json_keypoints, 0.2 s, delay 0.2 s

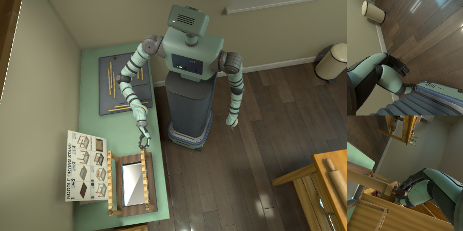R 573 -111 1052, 90 -14 -42, 23 96 17, 19, tips 13 27 105, 18 55 106, 3 61 105. L 40 354 555, 5 -40 -91, 79 -55 28, 30, tips 13 -18 104, 17 -61 105, 3 -60 105. Base. Camera 824 275 2300, -36 -20 -91, -36 93 -6
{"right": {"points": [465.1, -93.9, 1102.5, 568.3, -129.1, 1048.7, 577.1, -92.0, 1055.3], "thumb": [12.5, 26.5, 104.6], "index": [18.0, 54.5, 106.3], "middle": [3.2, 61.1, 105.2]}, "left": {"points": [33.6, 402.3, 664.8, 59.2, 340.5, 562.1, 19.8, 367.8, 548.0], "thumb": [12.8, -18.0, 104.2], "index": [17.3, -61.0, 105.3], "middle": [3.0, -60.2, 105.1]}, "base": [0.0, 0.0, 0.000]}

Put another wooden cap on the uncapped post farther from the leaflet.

{"right": {"points": [465.6, -93.9, 1092.0, 570.5, -121.8, 1039.5, 575.9, -99.0, 1043.5], "thumb": [14.2, 33.6, 102.7], "index": [17.4, 46.7, 104.2], "middle": [3.2, 60.2, 105.2]}, "left": {"points": [33.4, 402.1, 664.9, 59.0, 340.5, 562.0, 19.9, 367.7, 548.1], "thumb": [13.0, -18.4, 104.2]}, "base": [-0.1, 0.0, 0.000]}
